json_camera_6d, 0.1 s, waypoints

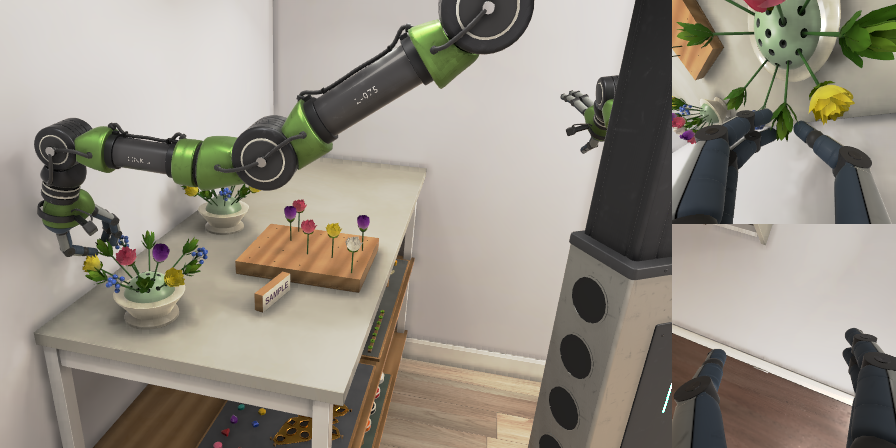R 622 -261 1469, -6 -18 98, -36 -92 -19, 126, tips 0 -75 146, 12 74 147, -12 74 147. L -456 39 1101, 17 56 81, -70 65 -30, 20, tips 0 19 145, 12 -20 146, -12 -14 146. Base. Camera 1471, 3 -92 -39
{"right": {"position": [0.622, -0.261, 1.469], "rotation": [-0.932, 0.361, 0.007, -0.356, -0.915, -0.189], "gripper": 0.126, "thumb": [0.000, -0.075, 0.146], "index": [0.012, 0.074, 0.147], "middle": [-0.012, 0.074, 0.147]}, "left": {"position": [-0.456, 0.039, 1.101], "rotation": [0.697, 0.509, -0.505, -0.696, 0.650, -0.305], "gripper": 0.020, "thumb": [0.000, 0.019, 0.145], "index": [0.012, -0.020, 0.146], "middle": [-0.012, -0.014, 0.146]}, "base": [0.000, 0.000, 0.000]}

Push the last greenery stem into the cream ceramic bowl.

{"right": {"position": [0.623, -0.261, 1.469], "rotation": [-0.933, 0.360, 0.007, -0.355, -0.916, -0.189], "gripper": 0.126, "thumb": [0.000, -0.075, 0.146], "index": [0.012, 0.074, 0.147], "middle": [-0.012, 0.074, 0.147]}, "left": {"position": [-0.453, 0.042, 1.101], "rotation": [0.700, 0.502, -0.509, -0.691, 0.655, -0.304], "gripper": 0.004, "thumb": [0.000, 0.015, 0.144], "index": [0.012, -0.015, 0.145], "middle": [-0.012, -0.011, 0.145]}, "base": [0.000, 0.000, 0.000]}
